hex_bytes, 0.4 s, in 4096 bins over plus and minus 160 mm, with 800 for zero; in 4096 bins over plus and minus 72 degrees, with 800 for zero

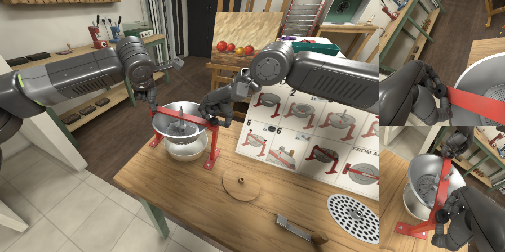R 70 293 355, 0 100 0, -79 0 61, 14, tips 17 25 106, 18 65 107, 7 43 74, -10 40 66, -21 39 59. L -138 292 455, 0 100 0, 28 0 -96, 13, tips 17 -26 106, 18 -64 107, 7 -43 73, -10 -40 65, -21 -40 58. Base. Camera 1280, -2 65 76, 100 2 0

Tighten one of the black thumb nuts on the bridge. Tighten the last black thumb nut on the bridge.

8107E47F58047F7C36FFF8088457E78077B27E38008017C78017FF7C68067F77C78077F58008017F8C26FFF8067F58068078048018017FF7E08018017E180A7FF7F1800800800
